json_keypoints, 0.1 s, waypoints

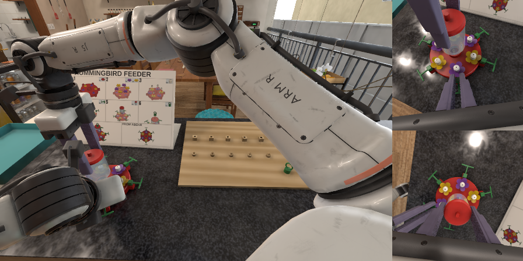R 567 -56 119, 0 0 -100, 82 -58 0, 60. L 483 -38 44, 56 -12 -82, -22 -98 0, 11. Base. Head -40 34. Camera 138 -57 438, 63 -53 -56, -65 -76 0
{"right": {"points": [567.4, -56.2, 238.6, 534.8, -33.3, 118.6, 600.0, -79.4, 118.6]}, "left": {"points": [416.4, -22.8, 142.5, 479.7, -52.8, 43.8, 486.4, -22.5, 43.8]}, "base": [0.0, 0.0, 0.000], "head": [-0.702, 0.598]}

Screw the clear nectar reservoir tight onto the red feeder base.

{"right": {"points": [567.5, -56.4, 239.0, 530.8, -30.6, 119.0, 604.2, -82.4, 119.0]}, "left": {"points": [417.2, -24.3, 142.8, 480.0, -51.4, 43.4, 485.7, -25.1, 43.4]}, "base": [-0.5, 0.0, 0.000], "head": [-0.700, 0.599]}
